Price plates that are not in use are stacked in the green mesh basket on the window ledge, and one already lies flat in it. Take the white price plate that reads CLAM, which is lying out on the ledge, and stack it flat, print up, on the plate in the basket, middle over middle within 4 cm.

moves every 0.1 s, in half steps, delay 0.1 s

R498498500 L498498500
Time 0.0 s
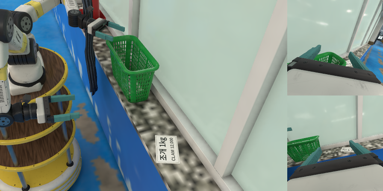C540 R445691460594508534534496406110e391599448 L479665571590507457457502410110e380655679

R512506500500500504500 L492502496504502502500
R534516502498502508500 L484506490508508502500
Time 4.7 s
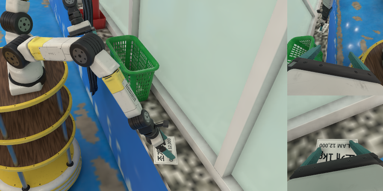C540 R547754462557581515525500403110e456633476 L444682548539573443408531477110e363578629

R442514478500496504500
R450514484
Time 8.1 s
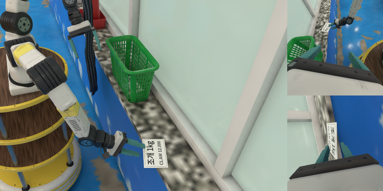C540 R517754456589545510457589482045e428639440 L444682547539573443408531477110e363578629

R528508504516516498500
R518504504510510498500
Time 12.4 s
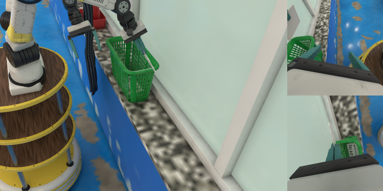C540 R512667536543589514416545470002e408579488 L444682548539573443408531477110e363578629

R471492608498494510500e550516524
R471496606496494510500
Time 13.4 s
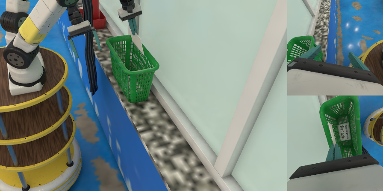C540 R500670585523597510411525462002e433588508 L444682548539573443408531477110e363578629

hold
hold
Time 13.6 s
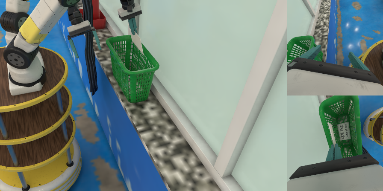C540 R499670587522597510411524461002e434589509 L444682548539573443408531477110e363578629

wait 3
R498498498
hold
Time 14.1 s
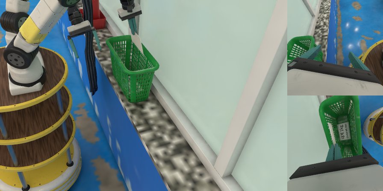C540 R499670587522597510411524461002e434589509 L444682548539573443408531477110e363578629

hold
hold
R500522498e516514496
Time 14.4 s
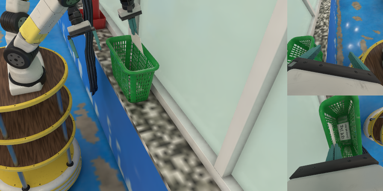C540 R499670586522597510411524461002e434589509 L444682548539573443408531477110e363578629

R500550496
R502578496
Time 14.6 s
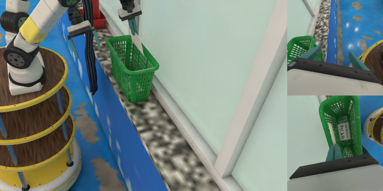C540 R500672586523597510411524461002e435589508 L444682548539573443408531477110e363578629

R502592500
R504602502
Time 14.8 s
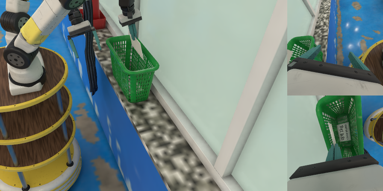C540 R500680586522597510411524461002e438592508 L444682548539573443408531477110e363578629

R504602502
R504602502
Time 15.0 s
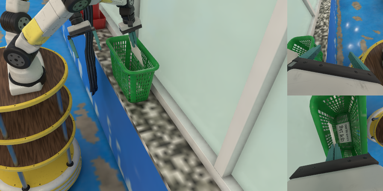C540 R501692586522597510411524461002e441595509 L444682548539573443408531477110e363578629

R502602502e544548514
R502600502
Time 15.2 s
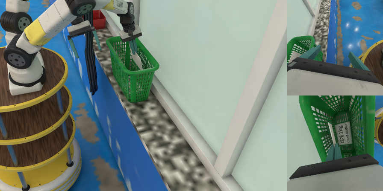C540 R502703586522597510411524461002e446599511 L444682548539573443408531477110e363578629

R504598500
R504584502
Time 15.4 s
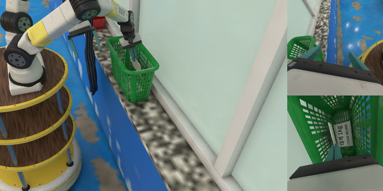C540 R502714587522597510411524461002e450604513 L444682548539573443408531477110e363578629

R502564502
R500544500
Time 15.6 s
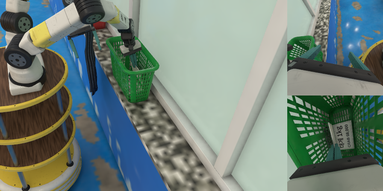C540 R503724587522597510411524461002e454609515 L444682548539573443408531477110e363578629

R498528500
R498516500
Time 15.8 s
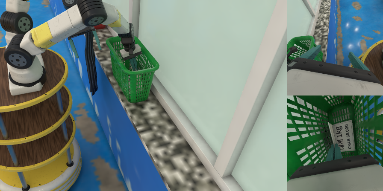C540 R503730587522597510411524461002e456611517 L444682548539573443408531477110e363578629

R498508500
hold
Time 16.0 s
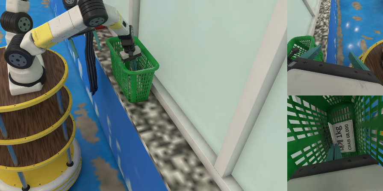C540 R503732587522597510411524461002e456612517 L444682548539573443408531477110e363578629

R498500500
hold
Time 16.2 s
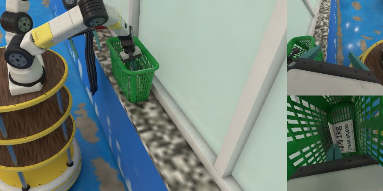C540 R503733587522597510411524461002e456613518 L444682548539573443408531477110e363578629

hold
R500498500500498500540
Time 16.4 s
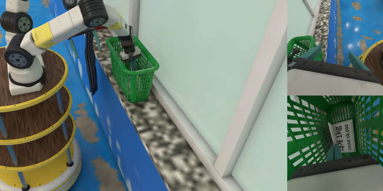C540 R503733587522597510411524461002e457613518 L444682548539573443408531477110e363578629

R500498500500498500540
R498498498500500500540
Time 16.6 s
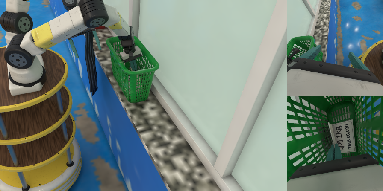C540 R503733587522597510411524461002e457613518 L444682548539573443408531477110e363578629

R498498500500500500540
R498498500500500500540
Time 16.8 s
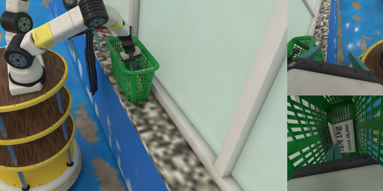C540 R503733587522597510411524461005e457613517 L444682548539573443408531477110e363578629

R498498500500500500534
hold
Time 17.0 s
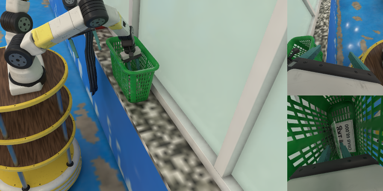C540 R503733587522597510411524461042e457613518 L444682548539573443408531477110e363578629

hold
hold
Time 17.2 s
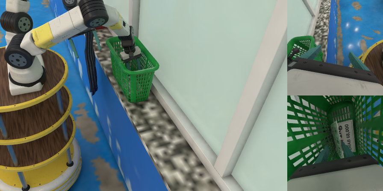C540 R503733587522597510411524461050e457613517 L444682548539573443408531477110e363578629

hold
R496500498
R486514494496500508500
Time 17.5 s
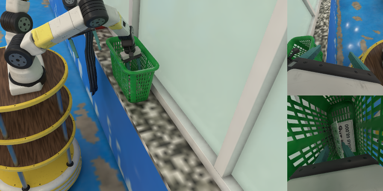C540 R503733587522597510411524461051e457613517 L444682548539573443408531477110e363578629

R474530490492500518500
R468540486490500524500
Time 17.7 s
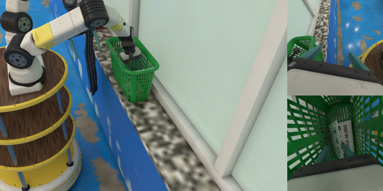C540 R501735586518598508410519460051e457614518 L444682548539573443408531477110e363578629

R464542484488500526500
R466538486490500524500
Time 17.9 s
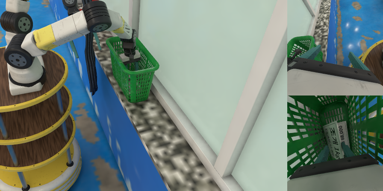C540 R498739585508600504409509460051e460619518 L444682548539573443408531477110e363578629

R470534488492500520500
R476528490494500514500e518538502
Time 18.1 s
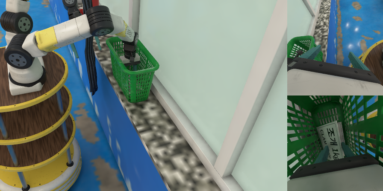C540 R494744583500600500409500460051e462623518 L444682548539573443408531477110e363578629

R482524492496500508500
R488522494496500506500
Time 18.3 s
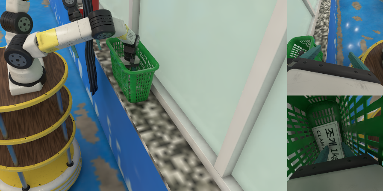C540 R492747582495600498409495460051e464627519 L444682548539573443408531477110e363578629

R490522496496500506500
R492518498
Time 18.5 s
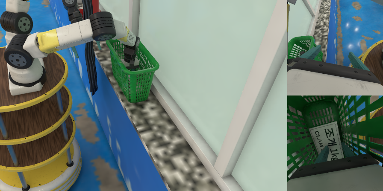C540 R491749582493600497409492460050e465629519 L444682548539573443408531477110e363578629

R494512498500500502500
R494506498500500502500
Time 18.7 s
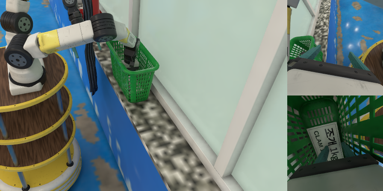C540 R490751582491600496409491460050e466631520 L444682548539573443408531477110e363578629

R498498500
R500480500
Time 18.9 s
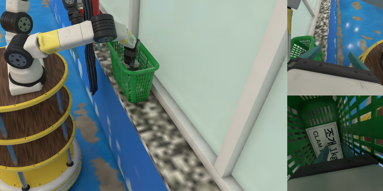C540 R490752581491599496409490460050e466632520 L444682548539573443408531477110e363578629

R504460502500500496500
R508434504502500494500
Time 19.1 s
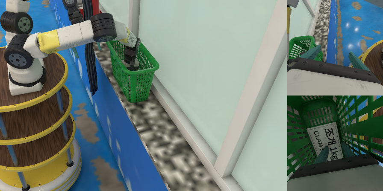C540 R490749582491600496409490460050e466631519 L444682548539573443408531477110e363578629

R512412506504500494500
R512402506504500492500
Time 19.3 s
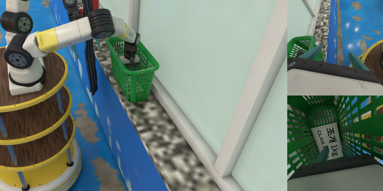C540 R492741582494600497409493460050e464626519 L444682548539573443408531477110e363578629

R512402506502500492500e474452484
R510402504502500494500
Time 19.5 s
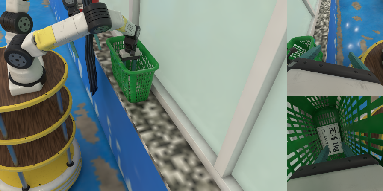C540 R493730583497600499409497460050e460620517 L444682548539573443408531477110e363578629

R510404504502500494500
R506402504502500494500
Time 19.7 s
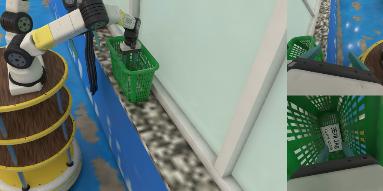C540 R495720583499600500409499460050e457614515 L444682548539573443408531477110e363578629

R500402502502500496500
R496402498504500494500
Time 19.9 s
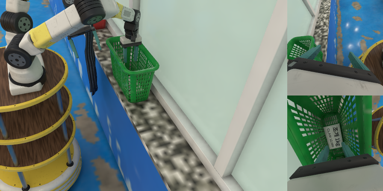C540 R495712584501600500409501460050e454609514 L444682548539573443408531477110e363578629

R490404496504500490500
R480406492506500486500e446444472
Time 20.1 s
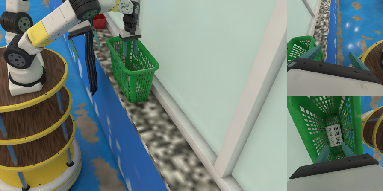C540 R495699583504600502409505460050e449603512 L444682548539573443408531477110e363578629

R472412490508500482500
R474430486508500482500
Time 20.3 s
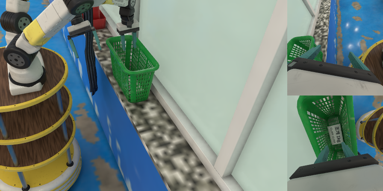C540 R493689583510599505409511460050e443596509 L444682548539573443408531477110e363578629

R476452490506500486500
R486476494504500492500
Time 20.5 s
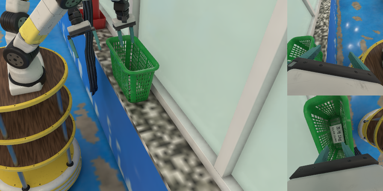C540 R490682581517598507410519460050e435589506 L444682548539573443408531477110e363578629

R494492498
hold
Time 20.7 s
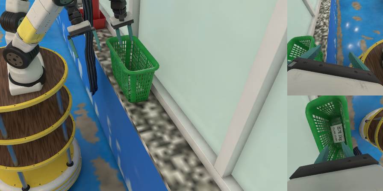C540 R489680581519598509411521461050e430586504 L444682548539573443408531477110e363578629

hold
R498498500
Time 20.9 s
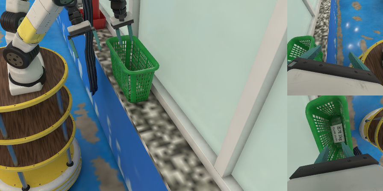C540 R489680581519598509411521461050e430586504 L444682548539573443408531477110e363578629

hold
hold
